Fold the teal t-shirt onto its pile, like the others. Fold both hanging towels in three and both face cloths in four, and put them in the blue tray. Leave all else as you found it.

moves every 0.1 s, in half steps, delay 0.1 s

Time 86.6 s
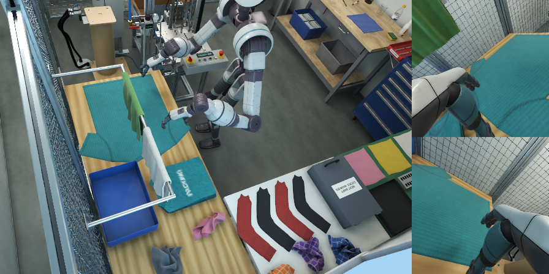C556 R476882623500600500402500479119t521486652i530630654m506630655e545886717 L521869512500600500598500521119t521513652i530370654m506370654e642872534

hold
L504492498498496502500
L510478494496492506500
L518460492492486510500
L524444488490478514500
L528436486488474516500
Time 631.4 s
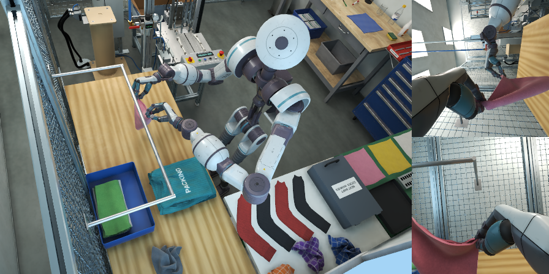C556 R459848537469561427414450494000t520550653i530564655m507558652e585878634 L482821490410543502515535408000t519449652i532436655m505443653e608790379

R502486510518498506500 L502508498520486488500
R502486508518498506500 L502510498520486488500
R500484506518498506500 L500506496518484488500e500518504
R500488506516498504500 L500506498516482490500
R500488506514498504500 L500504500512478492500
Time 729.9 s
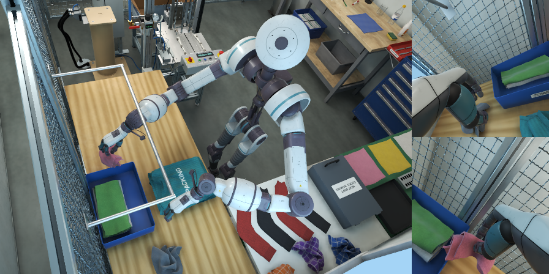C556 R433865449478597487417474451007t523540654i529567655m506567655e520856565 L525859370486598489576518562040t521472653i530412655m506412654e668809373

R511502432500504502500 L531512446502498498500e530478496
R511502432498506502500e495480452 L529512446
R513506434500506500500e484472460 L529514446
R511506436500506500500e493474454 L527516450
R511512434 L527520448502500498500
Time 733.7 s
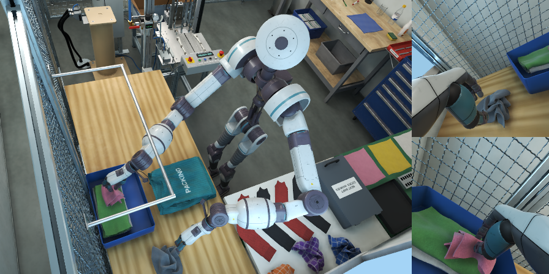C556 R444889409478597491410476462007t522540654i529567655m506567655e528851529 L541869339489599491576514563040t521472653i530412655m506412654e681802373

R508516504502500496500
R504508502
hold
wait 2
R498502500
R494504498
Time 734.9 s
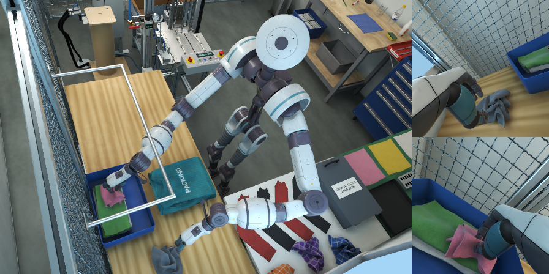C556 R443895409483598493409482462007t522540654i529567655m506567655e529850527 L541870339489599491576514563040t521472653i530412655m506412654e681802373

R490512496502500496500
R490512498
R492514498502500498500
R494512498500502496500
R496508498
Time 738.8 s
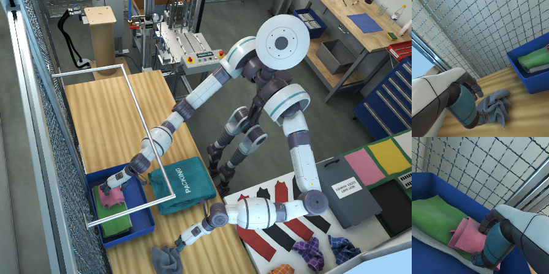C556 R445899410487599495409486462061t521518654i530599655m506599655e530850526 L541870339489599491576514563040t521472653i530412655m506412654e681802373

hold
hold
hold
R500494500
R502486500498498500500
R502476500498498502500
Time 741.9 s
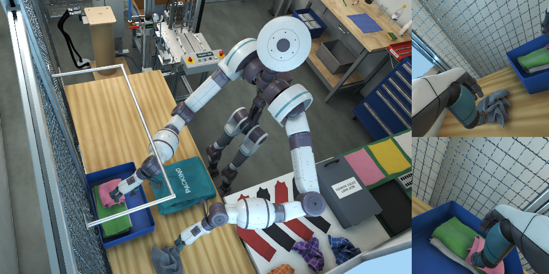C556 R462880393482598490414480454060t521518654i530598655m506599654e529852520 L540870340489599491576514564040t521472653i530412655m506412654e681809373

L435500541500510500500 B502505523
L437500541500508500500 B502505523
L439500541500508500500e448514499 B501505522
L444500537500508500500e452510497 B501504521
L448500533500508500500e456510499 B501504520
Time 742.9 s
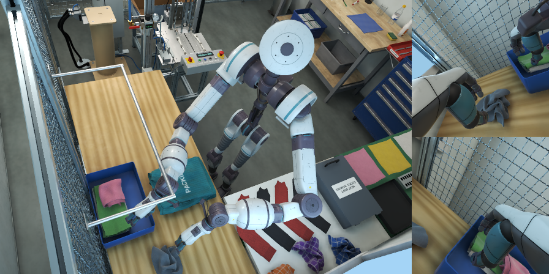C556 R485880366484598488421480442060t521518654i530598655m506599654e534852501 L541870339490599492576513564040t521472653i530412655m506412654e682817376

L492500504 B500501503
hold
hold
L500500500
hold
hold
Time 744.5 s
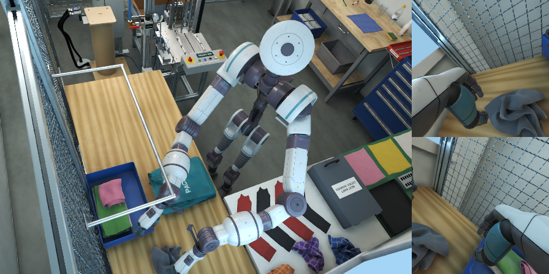C556 R495881352493598483424484437039t521529653i530587654m506588654e537848492 L537882309496600496560506580040t521472653i530412655m506411654e663820376

R549556453498494494500t501513497i500491498m500496499e486462476 L492556466500486498500
R547558459498494494500t500501500i500499500m500498500e486460474 L492548478500488498500
R536548468498494496500t500505499i500497499m500497499e492466478 L496536488500490498500
R526534478498496496500t499495501i500504501m500500501e498476484 L498524494498492500500
R514518490e500488492 L500512498498496500500
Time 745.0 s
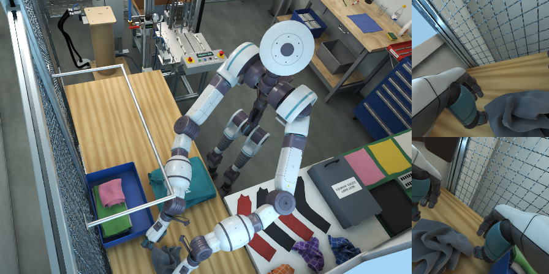C556 R506894341498598481427486433029t522535652i530582654m506585654e535838485 L535895302498600498551503586040t521472653i530412655m506411654e651823379

L500506502
R500500500
hold
L500502500
R498508496 L498508500
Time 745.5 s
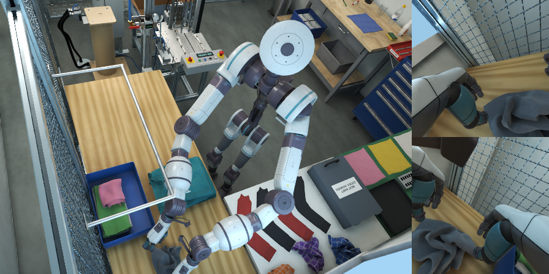C556 R507896340499598481427486433033t521532653i530585655m506586655e535837484 L535896302498600497550503586040t521472653i530412655m506411654e650824380

R496514492e498486490 L498512500
R494522488e498476484 L496520500
R492528488e500476482 L496526498
R494534490e504480484 L496530500
R498536494e504484486 L498530500
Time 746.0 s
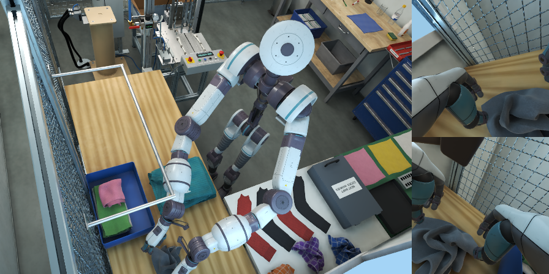C556 R506901337499598481427486433033t521531653i530585655m506586655e535833480 L534901302498600497550503586040t521472653i530412655m506411654e648825381

R498534498498498500500e504486488 L500526500
R498532500e506486488 L500522500
R500530502e508490488 L500518500
R502524500e506496490 L500518502
R500512500
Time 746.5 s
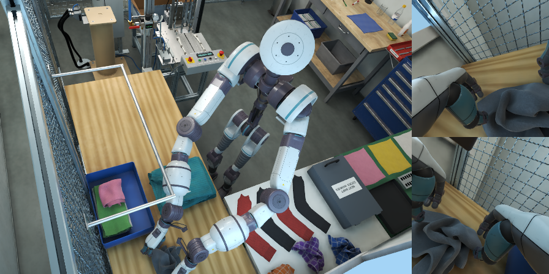C556 R506910337500598480428486432033t521531653i530585655m506586655e537829477 L534907302498600497550503586040t521472653i530412655m506411654e646827383

hold
R500498500
hold
hold
hold
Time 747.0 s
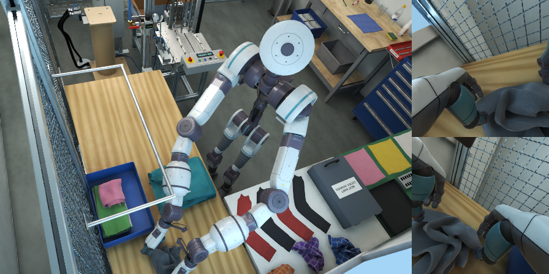C556 R506911337500598480428486432033t521531653i530585655m506586655e537829476 L534907302498600497550503586040t521472653i530412655m506411654e646828383

hold
R500502500 L500504500
R500506500 L500512500
R502510500 L500518502
R502510498 L500520500
R500508498 L500516500
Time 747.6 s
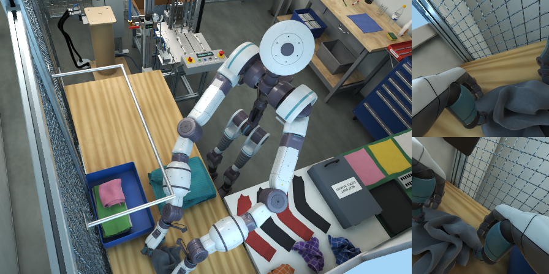C556 R506912337500598480428486432033t521531653i530585655m506586655e538829476 L534910302498600497550503586040t521472653i530412655m506411654e645829384

R500508500 L500512500
Rt500499500 L500510500
hold
R498504498t500498501
R498506496
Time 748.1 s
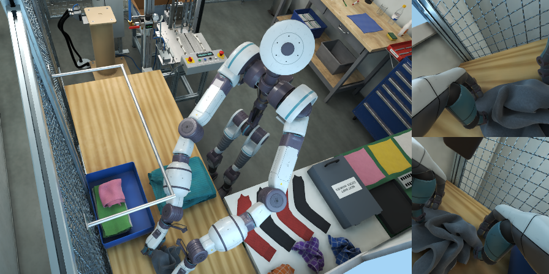C556 R507913337500598480428486432033t521532653i530585655m506586655e539830475 L534911302498600497550503586040t521472653i530412655m506411654e643829385

L500508500
hold
Rt501497501 Lt500502501
R496504498 L498506498
Lt500503501
Rt501496500
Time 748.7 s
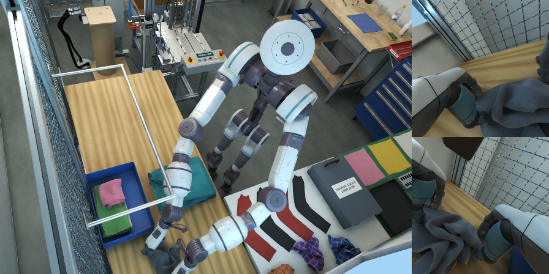C556 R507913337500598480428486432033t521532653i530585655m506586655e539829475 L534911303499600498550503586039t521471653i530412655m506411654e644829384

hold
Lt500503500
Rt500496501
Lt501504500
R500504498
Rt500501500i500496500m500495499 Lt500498500i500503500m500503500
Rt500505500i500495500m500494499 Lt500496500i500505500m500505500
Ri500495500m500494500
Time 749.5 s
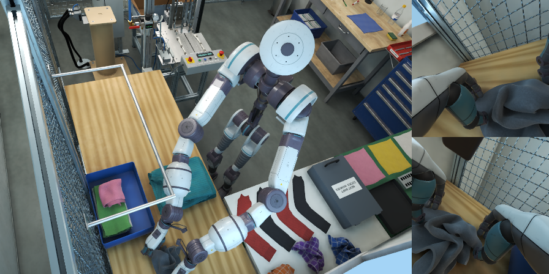C556 R507913337500598480428486432031t521531653i530583655m506583655e539830475 L534911302499600497550503586038t521472653i530413655m506413654e644829384

Ri500495500m500495500 L500508498t500496500i500505500m500505500
Rt500504500i500495500m500495500 L500508498t500496500i500505500m500505500
R498506498t500504500i500495500m500495500 Li500505500m500505500
R498506498t500505500i500494500m500495500 Lt500496500i500505500m500505500
Rt500505500i500494500m500495500 Lt500495500i500505500m500505500
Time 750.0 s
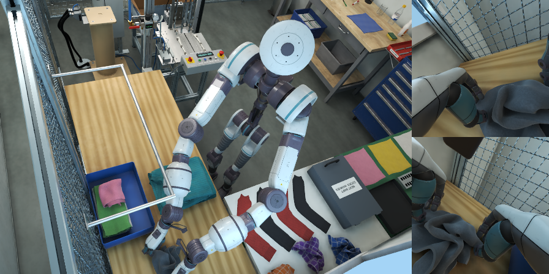C556 R507913337500598480428486432017t521537653i529575655m506575655e539830475 L534911302498600497550503586028t521468653i530421655m506421654e644829384

R498508498t500505500i500494500m500495500 L500510500i500505500m500505500
Rt500505500i500494500m500495500 Lt500495500i500506500m500505500
Rt500506500i500493500m500495500 Lt500495500i500506500m500505500
Rt500506500i500493500m500495500 Lt500494500i500506500m500505500
R498508498t500507500i500492499m500495500 Lt501494500i500506500m500505500
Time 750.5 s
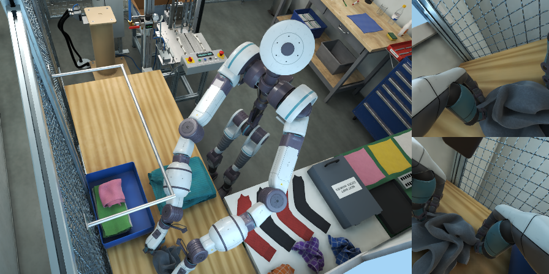C556 R507913337500598480428486432005t521542654i530568656m506567655e540830475 L534911303498600497550503586015t521464653i530429655m506428655e644829384

Rt500508499m500494500 Lt501494500i500506500m500505500
R498510498t501511497i500490497m500497499 Lt501498499i500507499m500505500
Rt502524492i499483494m500492496 Lt501498499i500508498m500506499
Rt504536485i498475489m501489493 Li500504499m500506500
R498508498t504539483i498473488m501488493 Lt501492499i500507498m500502499
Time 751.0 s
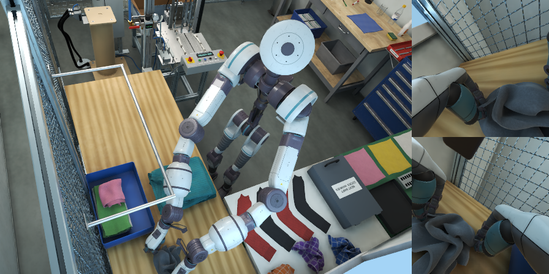C556 R507913337500598480428486432000t521543655i530565656m505564655e540829475 L534911302498600497550503586008t520463653i530434656m506436655e644829384

Ri498474488 L500510498t503479494i499514494m501504497
R498506498t504538484 Lt504467489i498522490m501508495
L500508498t505465487i498522490m501510495
hold
hold
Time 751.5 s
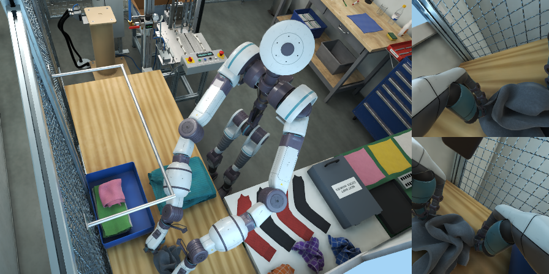C556 R507913337500598480428486432000t521545654i530565656m505563655e539830475 L534911302498600497550503586001t521459653i534439654m506437654e644829384

Lt505466486i496521490m501511494
Li496522489
R498508498 L500508498t506465486m500512494
L500510498
hold
Li497523489
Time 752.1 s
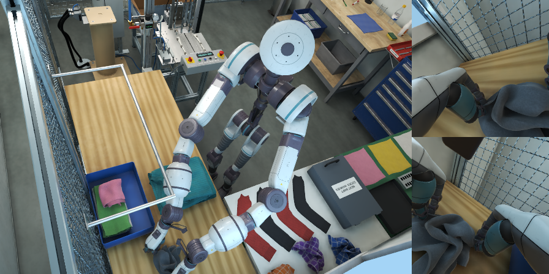C556 R506913337500598480428486432000t521545654i530565656m505563655e540829475 L534911302498600497550503586000t520459653i532438655m504438654e644829384

hold
hold
L500512500t506464486m503511495
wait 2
R498510498
L502510498m502512494
hold
R498508500
hold
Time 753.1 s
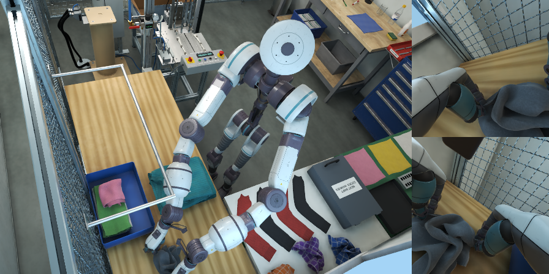C556 R506913337500598480428486432000t521545654i530565656m505563655e540829475 L534911302498600497550503586000t519459653i529438655m503439654e644829385

Lm504511494
hold
hold
hold
hold
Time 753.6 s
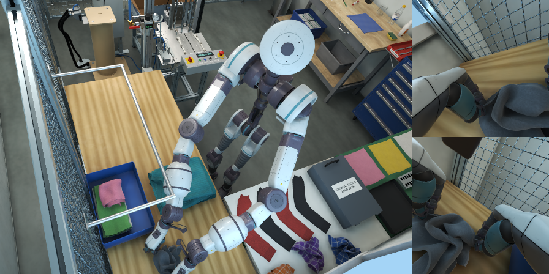C556 R506913337500598480428486432000t521545654i530565656m505563655e540830475 L534911302498600497550503586000t519459653i529438655m507438655e644829384

R500492500e486492506 L502496494498504502500
R500476504502498502500e466484514 L504480490496510502500
R500450508502494504500 L508454490496512502500
R504430512500494504500 L510432496496514504500
R508422518498494504500 L514424504496516506500
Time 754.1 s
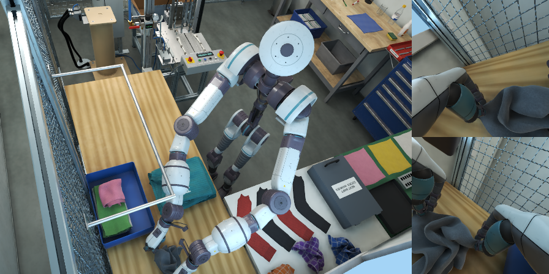C556 R506906337498598480430485431000t521545654i530565656m505563654e533828478 L535905300497600495556506583000t519459654i529438655m507438655e648828382

R512424520498492506500 L518428510494516506500
R516430520498492506500 L524434514494516508500
R518430520498492506500 L526436516494514508500e574476483
R520430522496492506500 L530434516494514508500
R522428522496492506500 L530432520494514506500
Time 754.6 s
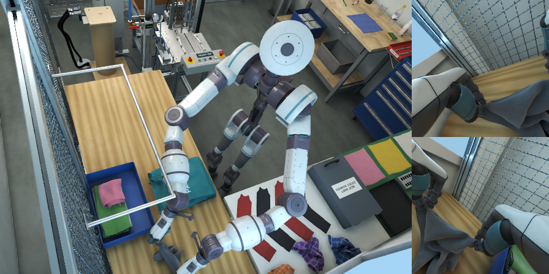C556 R510885342493597477435478427000t522545654i530565656m505562654e519824488 L540885303489599488566516574000t520459654i529438655m507438655e665822377

R524432526498494506500e466480528 L532434522496512506500
R524430526498494506500e466476526 L530434522496512506500
R522432526496492506500e468476528 L530434522496512506500
R524434526496492506500e470480526 L530436524496512506500
R524432530496496506500e472480526 L528434524494512508500
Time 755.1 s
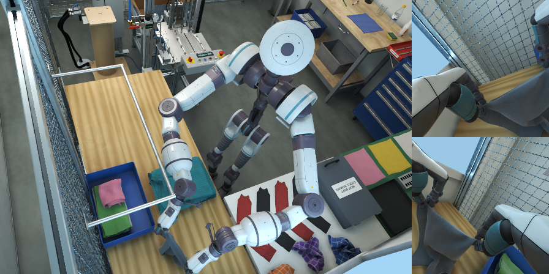C556 R515866349488595472442470424000t522545654i530565656m505562654e510819497 L548866309482597484572524565000t520458654i529437655m507438655e683815375

R526434534496496506500e474482526 L528436526494514510500
R524434536496496508500e474482528 L528434526494514512500
R524436538494498510500e476482528 L528434526494512512500
R523440542494498508500 L528440530496512512500
R523440544494498508500 L528440532496512512500
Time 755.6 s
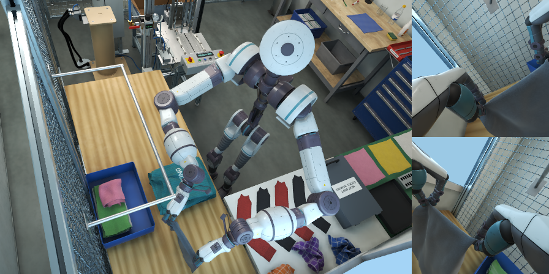C556 R522848358482592466446462425000t522545654i530565656m505562654e502814504 L554848316471594479576535554000t520458653i529437655m507438655e699808375

R523442544496498508500 L526442532494512512500
R523442546496498510500e478480526 L526444534494512510500
R523442548494498510500e476478528 L526442534494512510500
R523446550494498508500 L524444532494512510500
R519458542496498506500 L520456528496510508500
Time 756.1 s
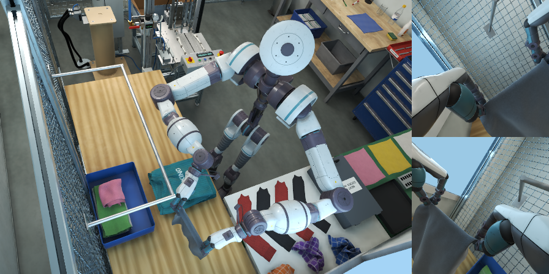C556 R528831370475588459451453427000t522545654i530566656m505562654e497810511 L560832325460589477577546543000t521458653i529437655m507438655e713801378

R512470530498498504500 L516468518498506506500
R504486514 L510486506498502504500
R500496504
R496502500
hold
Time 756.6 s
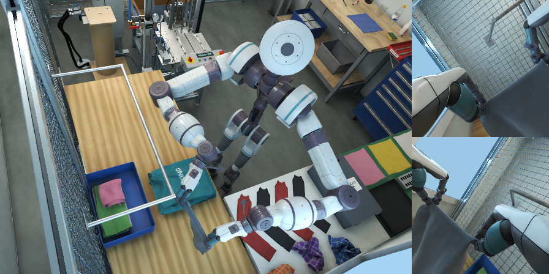C556 R531825375474587458453450427000t522545654i530566656m505562654e494809515 L563826330455586477577550539000t521458653i529437655m507438655e719798379

L502500496
hold
hold
hold
hold
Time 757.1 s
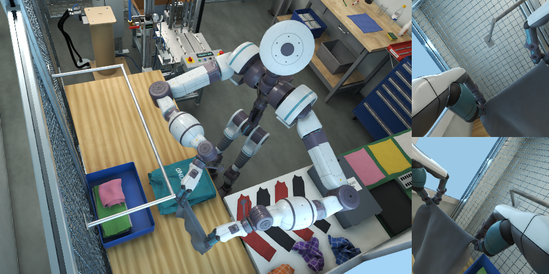C556 R531825375474587458453450427000t522545654i530566656m505562654e494808515 L562826330455586477577550539000t521458653i529437655m507438655e719798379

hold
hold
hold
hold
hold
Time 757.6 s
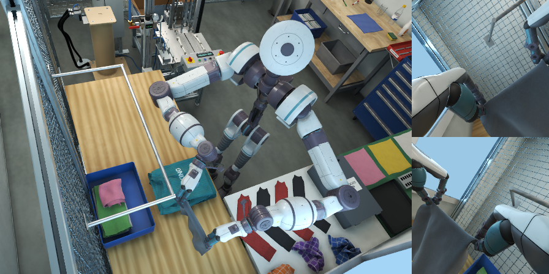C556 R531825375474587458453450427000t522545654i530566656m505562654e494808515 L562826330455586477577550539000t521458653i529437655m507438655e719798379

hold
hold
hold
hold
hold
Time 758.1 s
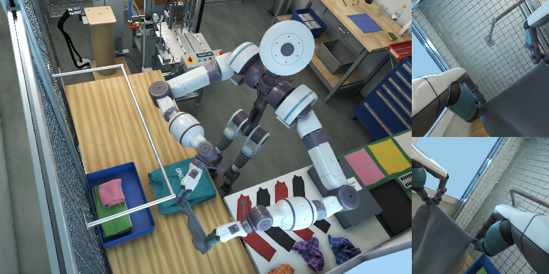C556 R531826375474587458453450427000t522545654i530566656m505562654e494808515 L562826330455586477577550539000t521458653i529437655m507438655e719798379

hold
hold
hold
hold
hold
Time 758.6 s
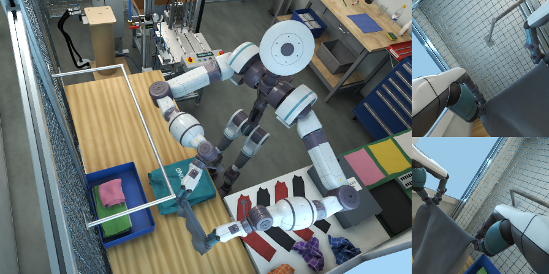C556 R531826375474587458453450427000t522545654i530566656m505562654e494808515 L562826330455586477577550539000t521458653i529437655m507438655e719798379

hold
hold
hold
hold
hold
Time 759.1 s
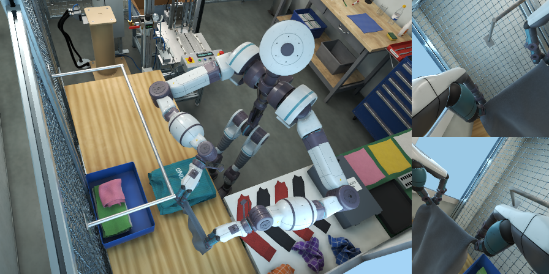C556 R531826375474587458453450427000t522545654i530566656m505562654e494808515 L562826330455586477577550539000t521458653i529437655m507438655e719798379

hold
hold
hold
hold
hold
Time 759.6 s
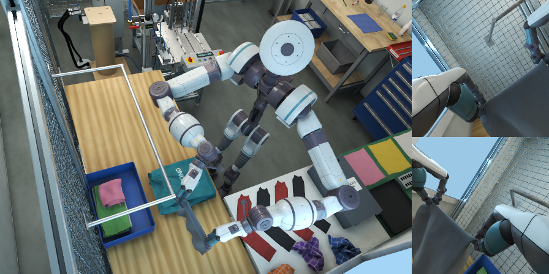C556 R531826375474587458453450427000t522545654i530566656m505562654e494808515 L562826330455586477577550539000t521458653i529437655m507438655e719798379

hold
hold
hold
hold
hold
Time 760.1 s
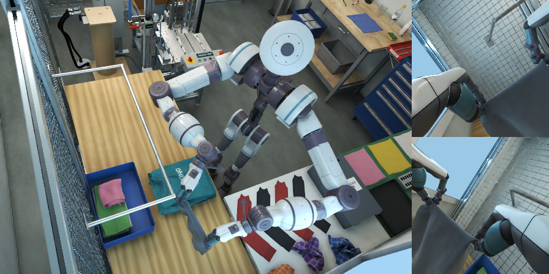C556 R531826375474587458453450427000t522545654i530566656m505562654e494808515 L562826330455586477577550539000t521458653i529437655m507438655e719798379

hold
hold
hold
hold
hold
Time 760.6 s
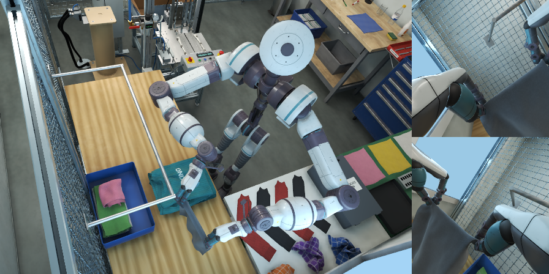C556 R531826375474587458453450427000t522545654i530566656m505562654e494808515 L562826330455586477577550539000t521458653i529437655m507438655e719798379

hold
hold
hold
hold
hold
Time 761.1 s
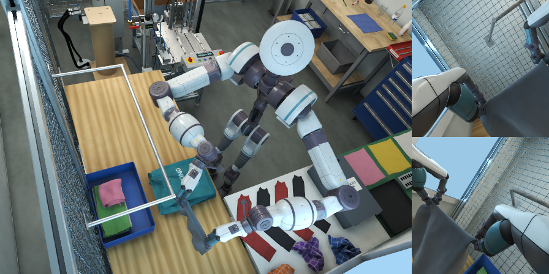C556 R531826375474587458453450427000t522545654i530566656m505562654e494808515 L562826330455586477577550539000t521458653i529437655m507438655e719798379

hold
hold
hold
hold
hold
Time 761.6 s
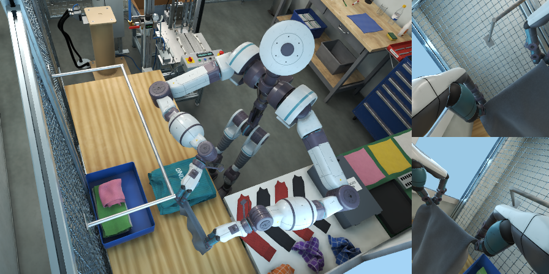C556 R531826375474587458453450427000t522545654i530566656m505562654e494808515 L562826330455586477577550539000t521458653i529437655m507438655e719798379

hold
hold
hold
hold
R490500516502502502500 L494500512
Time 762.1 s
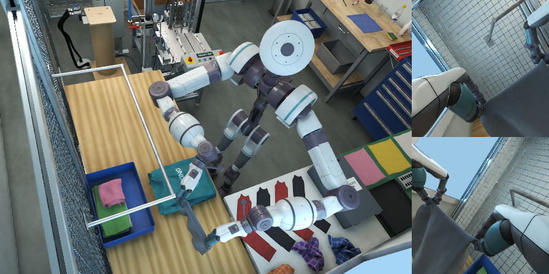C556 R531826375474587458453450427000t522545654i530566656m505562654e494808515 L562826330455586477577550539000t521458653i529437655m507438655e719798379

R480500536502504500500e486494528 L486500534500498498500
R467500558502508500500e477494548 L475498560500496498500
R461498574502508500500e475496560 L467496578500494498500e478518496
R459498580502510498500e475498568 L465496586500492496500
R457500581502510498500e477496570 L463498586502492496500
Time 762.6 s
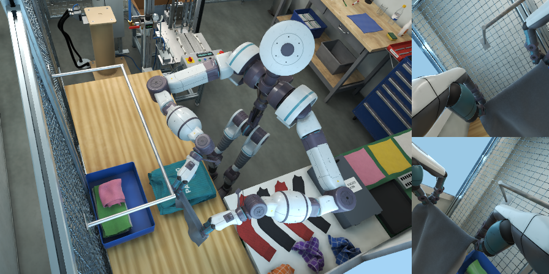C556 R524825388471587460450451429000t522545654i530566656m505562654e490808523 L557825343456587477576550542000t521458653i529437655m507438655e716801379

R459500580504510500500e477494572 L465500584502492496500
R459500578504510500500t503534486i498475489m501491496e479494570 L465500586
R459498578504510498500t504537484i498473488m502490495e483492572 L465498586500494498500
R459500580504510498500e485492576 L463500586500494496500
R459498582504508498500t502534486i497475489m501492495e487488580 L463498588502494496500
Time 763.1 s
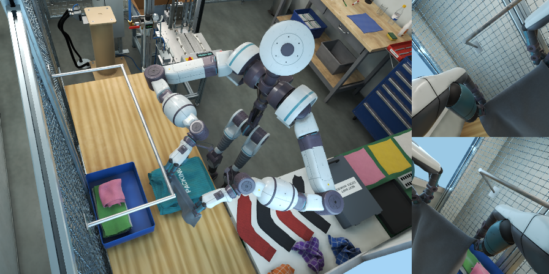C556 R514825409469588464443453433000t523545654i531565656m506561654e485807542 L548825366460588475574547547000t520458653i529437655m507438655e705809377

R461502582504506498500t501528489i497479491m500493496e487488582 L463500590502496496500
R461502580502506498500t500521493i498484494m499496498e489486584 L465500588502496496500
R461500580502506498500t500520493i496485494e493484586 L465500586500496496500
R461498580504506498500i493487495e499482588 L465498588500496498500
R459500582504506498500t502522493i497485494e503480590 L465500590502496498500
